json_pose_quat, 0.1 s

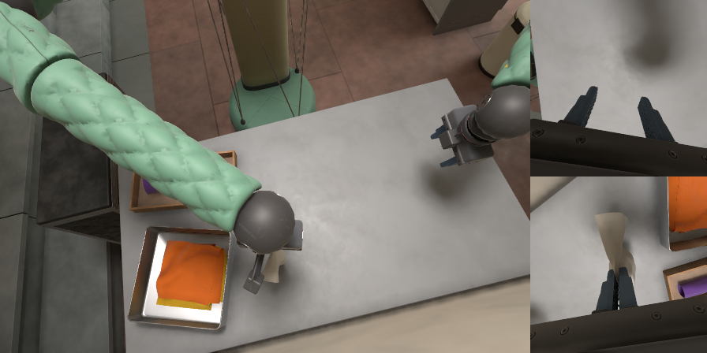R 937 -133 219, 0 0 -100, -27 -96 0, 4. L 809 301 170, -16 0 -99, 99 -3 -16, 60. Base. Camera 1028 -109 830, -36 -2 -93, 21 97 -10
{"right": {"position": [0.937, -0.133, 0.219], "rotation": [0.000, -0.991, 0.137, 0.002], "gripper": 0.004}, "left": {"position": [0.809, 0.301, 0.170], "rotation": [0.056, -0.714, -0.696, 0.055], "gripper": 0.060}, "base": [0.000, 0.000, 0.000]}

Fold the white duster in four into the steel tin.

{"right": {"position": [0.947, -0.143, 0.220], "rotation": [0.001, -0.990, 0.143, 0.000], "gripper": 0.005}}
